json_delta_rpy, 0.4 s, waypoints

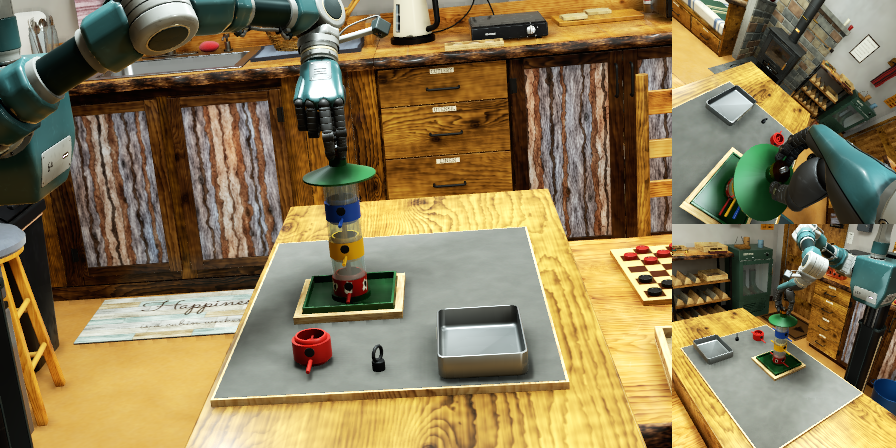R 580 -20 270, 0 0 -100, 8 -100 0, 27, tips 15 23 124, 24 65 126, 6 65 125, -10 40 66, -22 39 60. Base. Camera 791 -1610 644, -13 95 -30, 99 11 -10

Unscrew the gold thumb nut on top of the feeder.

{"arm": {"position": {"x": 0.0, "y": 1.2, "z": -0.2}, "grip": 0.07, "thumb": {"thumb_x": 5.1, "thumb_y": 40.8, "thumb_z": -16.1}, "index": {"index_x": -3.1, "index_y": -18.8, "index_z": -7.3}, "middle": {"middle_x": -1.0, "middle_y": -16.8, "middle_z": -7.6}, "ring": {"ring_x": 0.0, "ring_y": 0.0, "ring_z": -4.7}, "little": {"little_x": 1.6, "little_y": 0.0, "little_z": -4.7}}, "base": {"forward": 0.1, "left": 0.1, "turn_left": 0.0}}
